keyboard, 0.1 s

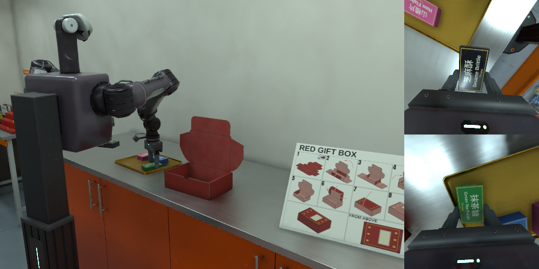R -253 592 1825, 0 100 0, -53 0 85, 56. L -510 494 1918, 0 100 0, -38 0 -92, 58. Base. Camera 620, -1 24 97, 100 2 0

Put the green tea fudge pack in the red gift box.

R> r5 x4 L> x4
